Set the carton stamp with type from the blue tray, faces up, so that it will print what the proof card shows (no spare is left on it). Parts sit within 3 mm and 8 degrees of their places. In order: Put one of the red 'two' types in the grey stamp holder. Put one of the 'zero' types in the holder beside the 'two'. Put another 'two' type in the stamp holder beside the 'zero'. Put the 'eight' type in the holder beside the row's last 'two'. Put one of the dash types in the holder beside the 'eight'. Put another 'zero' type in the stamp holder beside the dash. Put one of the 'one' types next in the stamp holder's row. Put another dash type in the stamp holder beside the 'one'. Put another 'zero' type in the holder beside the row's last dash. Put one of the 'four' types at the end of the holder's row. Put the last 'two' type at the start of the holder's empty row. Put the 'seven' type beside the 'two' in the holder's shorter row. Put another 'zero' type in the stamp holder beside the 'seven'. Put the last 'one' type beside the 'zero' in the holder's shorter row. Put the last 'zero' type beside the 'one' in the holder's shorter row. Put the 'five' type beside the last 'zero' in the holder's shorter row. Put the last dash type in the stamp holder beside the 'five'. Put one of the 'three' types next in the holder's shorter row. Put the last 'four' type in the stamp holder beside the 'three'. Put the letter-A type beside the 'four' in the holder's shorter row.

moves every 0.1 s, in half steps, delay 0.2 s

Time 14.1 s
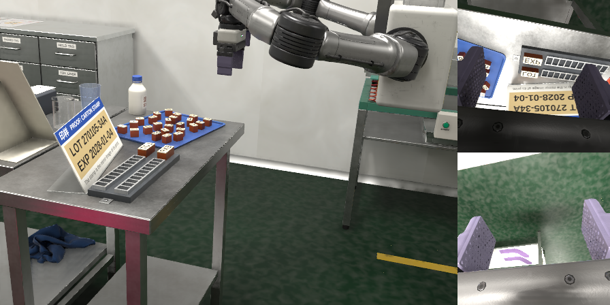C520 R513570707500600500529500596094e576534758 L504570607500600500470500404094e538537533

hold
B500500497
B502500488
B503500476
B505500463
B506500451
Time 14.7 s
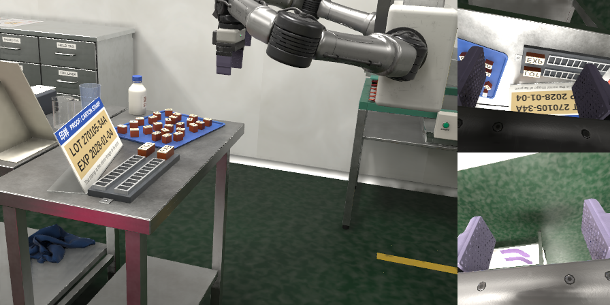C520 R514570709500600500531500595094e577534759 L503570609500600500468500405094e536537534

B508501441
B508501433
B509501427
B509502422
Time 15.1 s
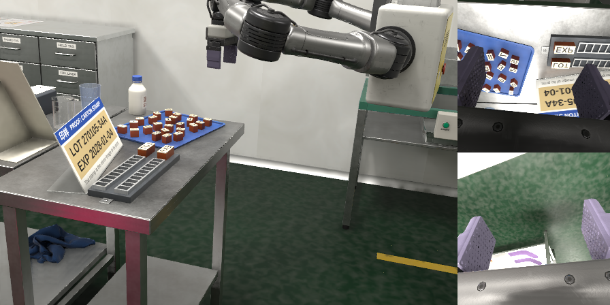C520 R522570725500600500542500591094e591534767 L498570627500600500457500410094e521537549

B510503419
B510503418
B509503419
B508503422
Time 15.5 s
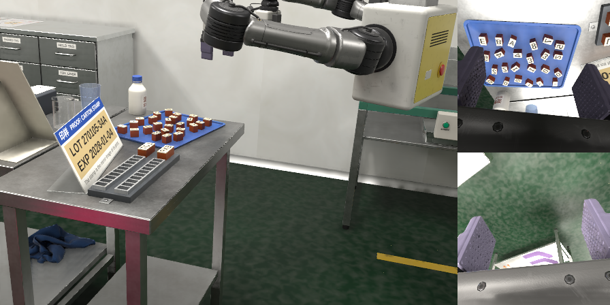C520 R541570752500600500563500577094e616534775 L495570662500600500436500423094e500537578

B507503428
B506504435
B504503444
B503502455
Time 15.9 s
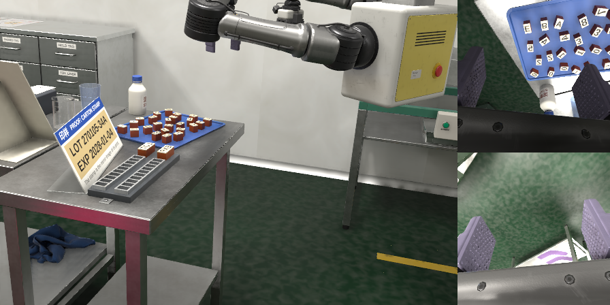C520 R564569771500600500579500562094e642534777 L499570693500600500421500439094e486537610

B502501466
B501501478
hold
hold
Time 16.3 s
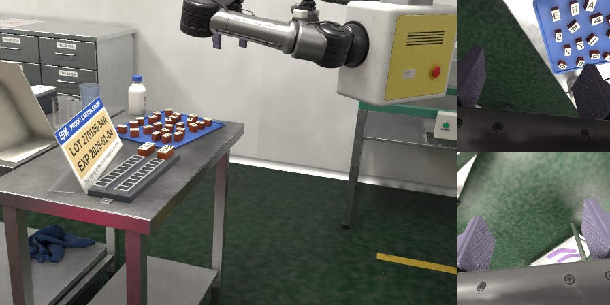C520 R579569778500600500586500552094e659534774 L505570709500600500414500449094e481537631

hold
hold
hold
L492510498500504500496
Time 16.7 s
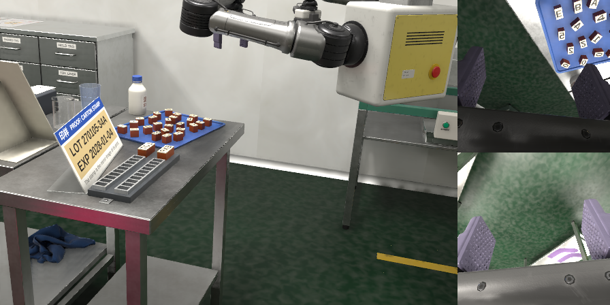C520 R579570778500600500586500551094e660534774 L505570710500600500414500449094e480537633

L480520498500508500500
L467536497500516500500
L456546497500522500500
L446558493500530500496
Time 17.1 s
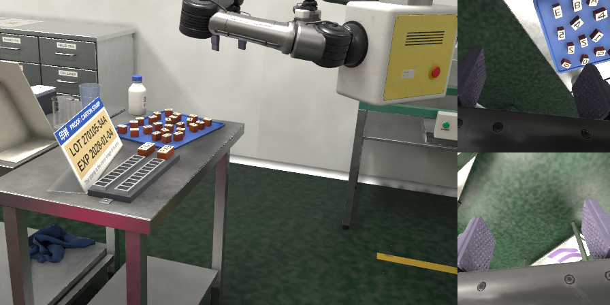C520 R580570778500600500586500551094e660534774 L503573710500600500412500453094e480538632

L441562492500534500500
L437566494500534500496
L436568495501534502500
L437568494501536502496
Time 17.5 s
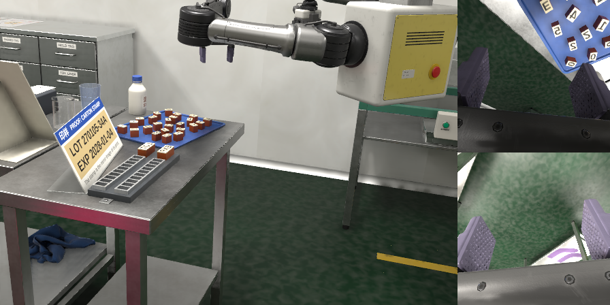C520 R580570778500600500586500551094e660534774 L492585708500600500404500473083e479544628

L437566494500536500500e499518491
L437566494500534500496
L437566494501534502500
L436568493501536502496
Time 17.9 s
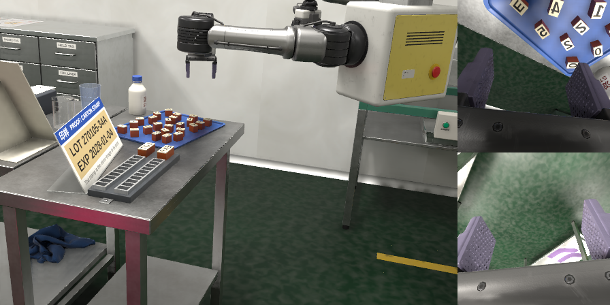C520 R580570778500600500586500551094e660534774 L479599707500600500400500497075e479549626

L436568493500536500500
L439566493500534500496
L443564496501532502500
L451562497501528502496
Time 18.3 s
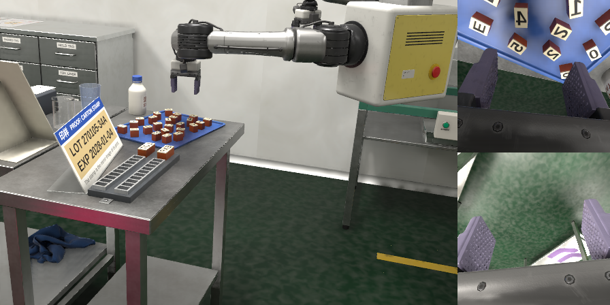C520 R580570778500600500586500551094e660534774 L466613706500600500403500522067e479554626

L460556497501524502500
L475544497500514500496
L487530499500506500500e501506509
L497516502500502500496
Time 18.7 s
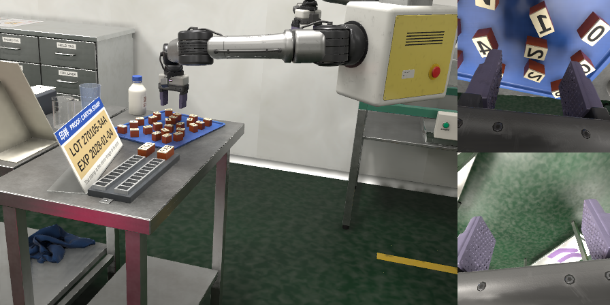C520 R580570778500600500586500551094e660534774 L456625705500600500409500540059e479559629

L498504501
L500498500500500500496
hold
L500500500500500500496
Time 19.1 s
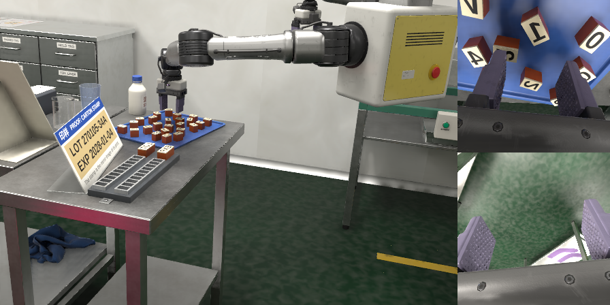C520 R580569778500600500586500551094e660534774 L455628705500600500409500542051e479560630

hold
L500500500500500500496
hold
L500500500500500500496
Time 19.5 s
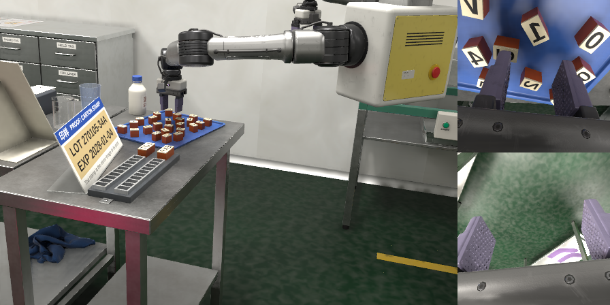C520 R580570778500600500586500551094e660534774 L455628705500600500409500542043e479560630

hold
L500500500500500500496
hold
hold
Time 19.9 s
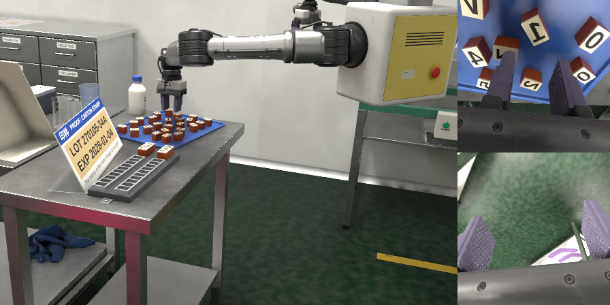C520 R580570778500600500586500551094e660534774 L455628705500600500409500542035e479560630

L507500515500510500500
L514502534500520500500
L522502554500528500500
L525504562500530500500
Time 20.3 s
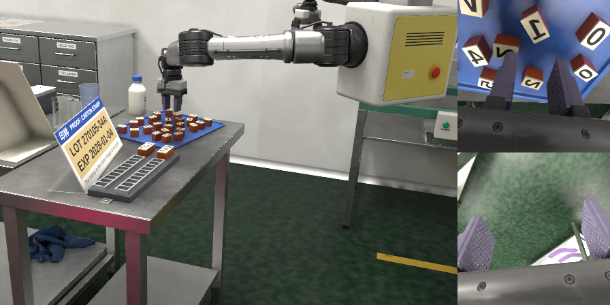C520 R579570778500600500586500551094e660534774 L456628707500600500411500546035e479560631

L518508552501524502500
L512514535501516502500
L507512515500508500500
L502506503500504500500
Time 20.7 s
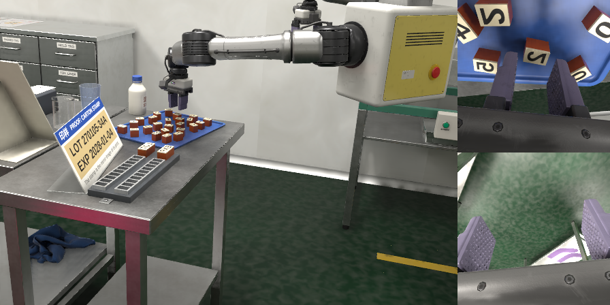C520 R580569778500600500586500551094e660534773 L460629718500600500421500561035e481562641

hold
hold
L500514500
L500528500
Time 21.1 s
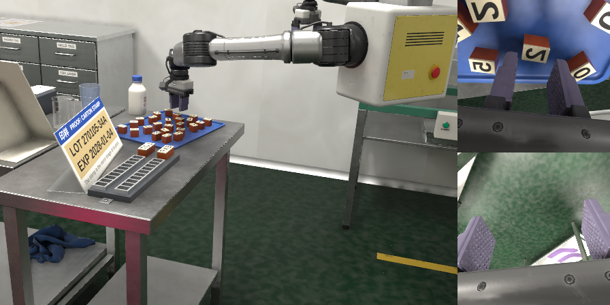C520 R580570778500600500586500551094e660534774 L461630719500600500423500563035e482563643

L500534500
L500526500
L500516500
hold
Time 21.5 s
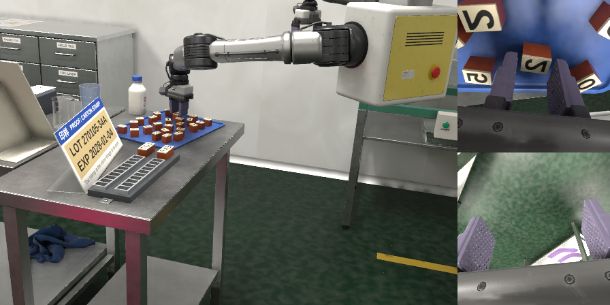C520 R580570778500600500586500551094e660534774 L461635719500600500423500563035e482565644

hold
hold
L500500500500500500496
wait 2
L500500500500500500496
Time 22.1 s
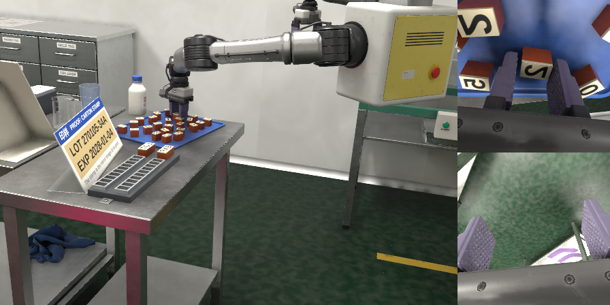C520 R580570778500600500586500551094e660534774 L461637719500600500423500563035e482566644

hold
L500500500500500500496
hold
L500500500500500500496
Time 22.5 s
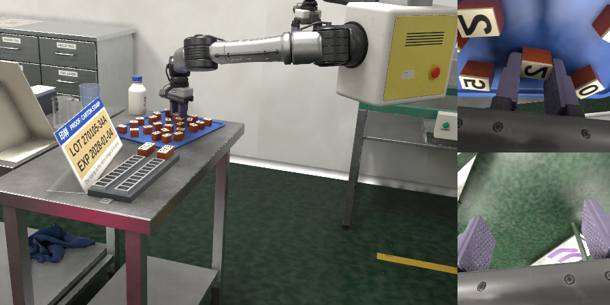C520 R580570778500600500586500551094e660534774 L461637719500600500423500563027e482566644

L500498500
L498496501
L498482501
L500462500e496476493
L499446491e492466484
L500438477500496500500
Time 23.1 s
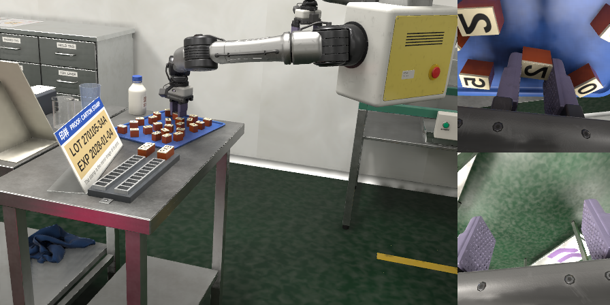C520 R580570778500600500586500551094e660534774 L460636719500600500423500563026e482565644

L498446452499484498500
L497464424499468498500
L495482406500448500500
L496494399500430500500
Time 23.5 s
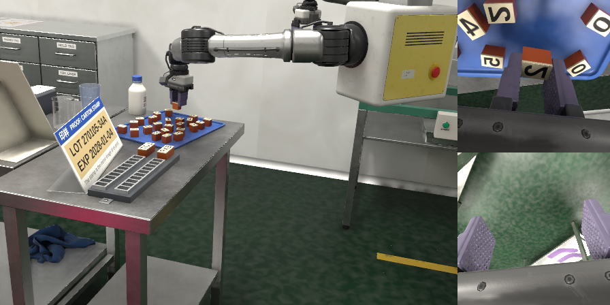C520 R579569778500600500586500551094e660534774 L460624714500600500420499560026e480559637

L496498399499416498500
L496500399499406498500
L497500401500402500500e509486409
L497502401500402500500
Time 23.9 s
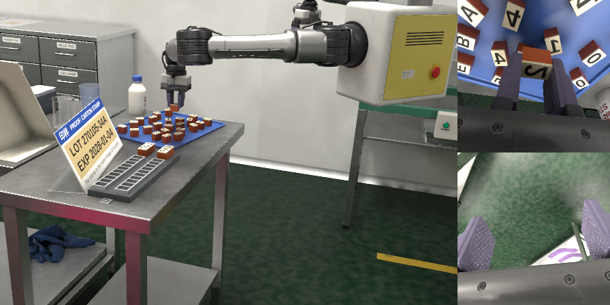C520 R580570778500600500586500551094e660534774 L460622697499600500403499526026e479557617

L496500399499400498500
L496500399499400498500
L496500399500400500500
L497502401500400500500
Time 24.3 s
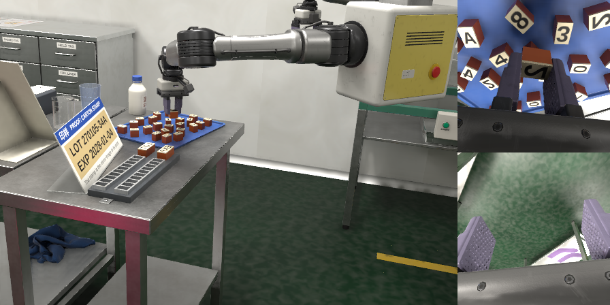C520 R580570778500600500586500551094e660534774 L459622674500600500413500450026e482555598

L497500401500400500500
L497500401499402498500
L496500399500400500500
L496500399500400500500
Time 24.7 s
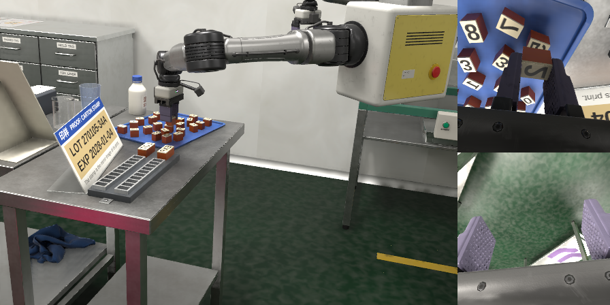C520 R580570778500600500586500551094e661534774 L458622653500600500467500406026e488554581

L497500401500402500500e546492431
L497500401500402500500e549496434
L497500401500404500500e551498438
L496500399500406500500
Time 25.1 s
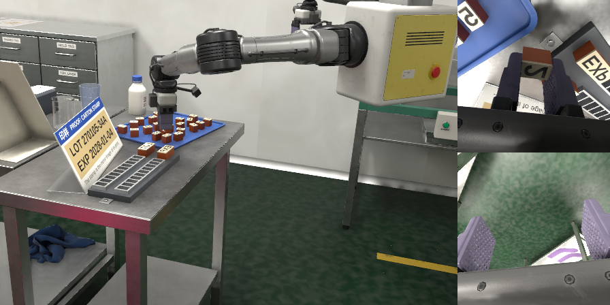C520 R580570778500600500586500551094e661534774 L457622635500600500528500404026e498551566

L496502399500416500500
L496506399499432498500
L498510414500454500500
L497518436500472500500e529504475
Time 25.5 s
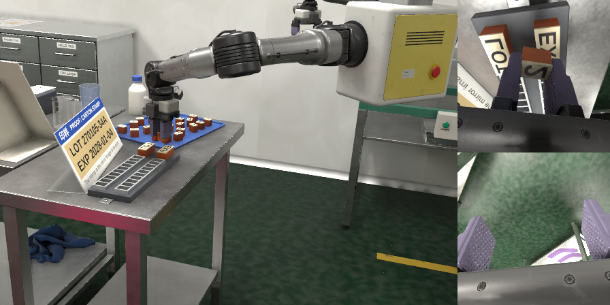C520 R580570778500600500586500551094e661534774 L456622612500600500585500448026e508550554

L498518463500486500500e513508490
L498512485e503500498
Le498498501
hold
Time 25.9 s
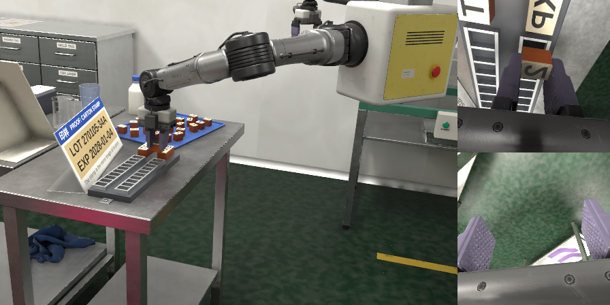C520 R580570778500600500586500551094e660534774 L456625598500600500595500470026e514550549

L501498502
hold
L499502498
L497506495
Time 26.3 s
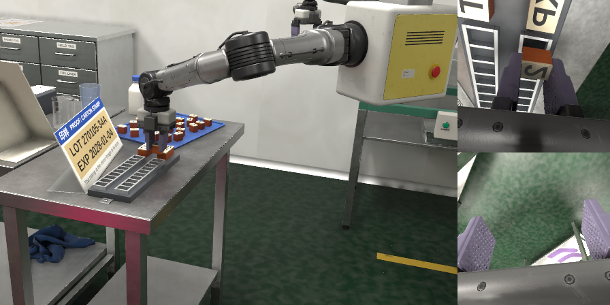C520 R579570778500600500586500551094e660534774 L456625597500600500596500470026e514549549

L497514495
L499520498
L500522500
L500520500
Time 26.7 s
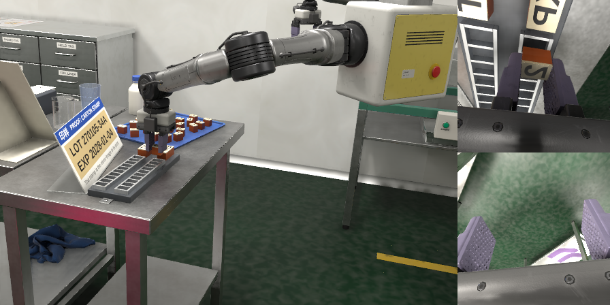C520 R579570778500600500586500551094e660534774 L456627597501600500596500470026e514550549

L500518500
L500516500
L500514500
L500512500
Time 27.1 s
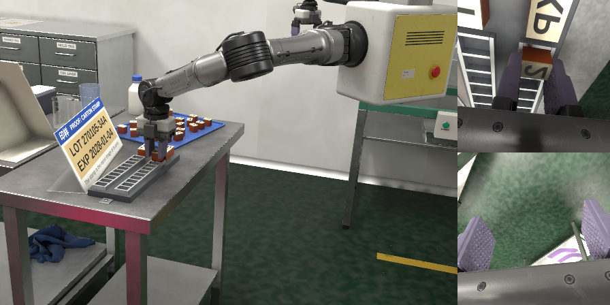C520 R580570778500600500586500551094e660534774 L455631597500600500595500470026e513550550

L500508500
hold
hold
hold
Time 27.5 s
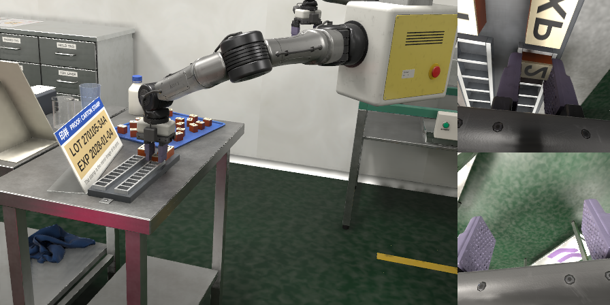C520 R580570778500600500586500551094e660534774 L456633597501600500595499470026e512550551

L500502500500500500510
L500502500500500500509
hold
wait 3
L501488502
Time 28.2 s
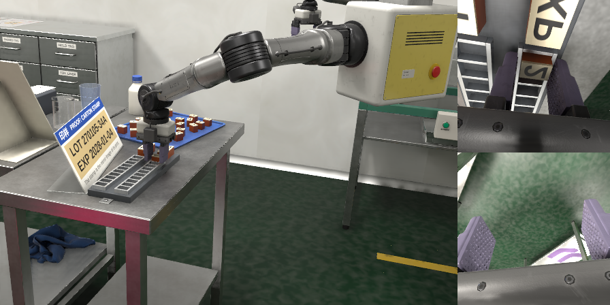C520 R580570778500600500586500551094e660534774 L455633597501600500595499470035e512550551

L499466503
L499454524500504500500
L496458561500514500500e484504512
L496472599500530500500e461510536
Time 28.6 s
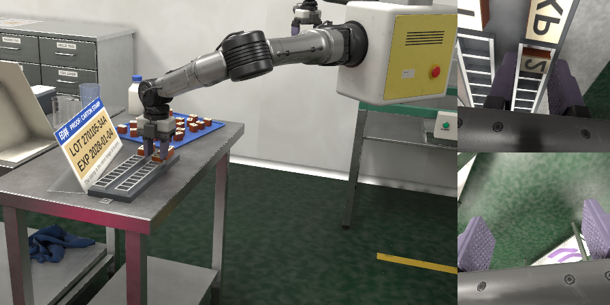C520 R580570778500600500586500551094e660534774 L455629597500600500595500470035e513550550

L495484624500548500500e442510555
L495496628500564500500e435510569
L496498630500576500500e435512576
L496500630500580500500
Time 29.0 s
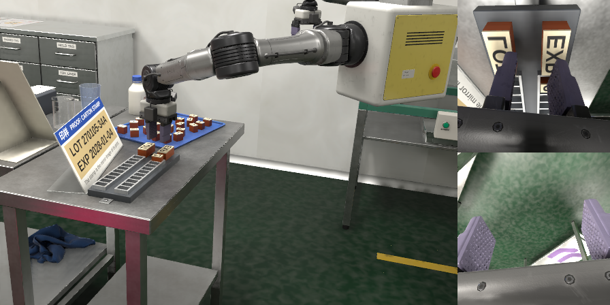C520 R580570778500600500586500551094e660534774 L455624618500600500585500447035e506551556

L495500631500582500500
L495500631500584500500
L495500628500584500500
L495500628500582500500
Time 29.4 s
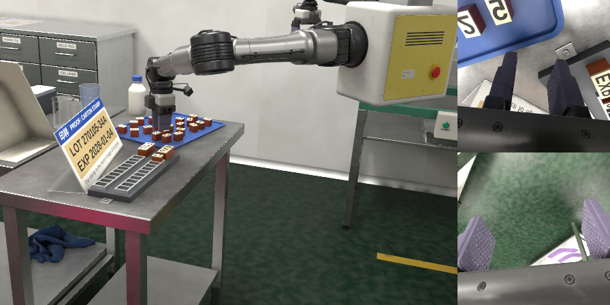C520 R580570778500600500586500551094e660534774 L454624641500600500549500413035e492553573

L495500628501582502500
L496500630501584502500e466504616
L496500630500584500500
L495498631500584500500
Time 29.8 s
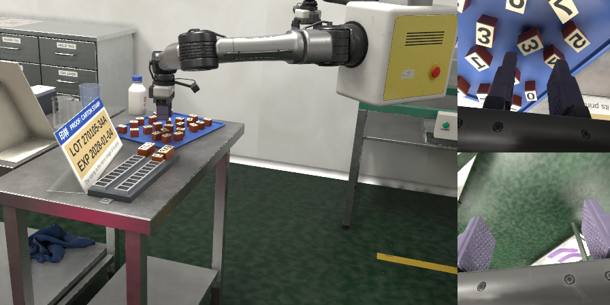C520 R579570778500600500586500551094e660534774 L453624667500600499492499400035e483556595

L495500628502582499500
L495500628502582499500
L495500628501582502500
L496506625501574502500e518510630
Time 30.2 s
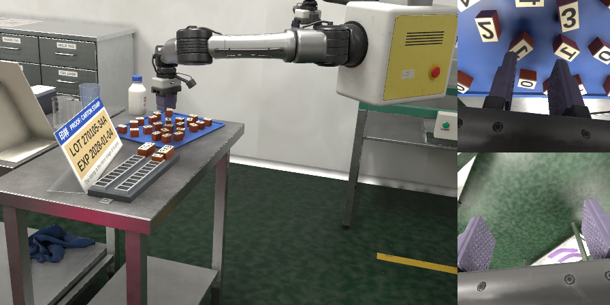C520 R579570778500600500586500551094e660534774 L452624698501600500432500427035e479557620

L496512618501560502500
L496522595501542502500
L498532558501526502500
L499530524500512500500
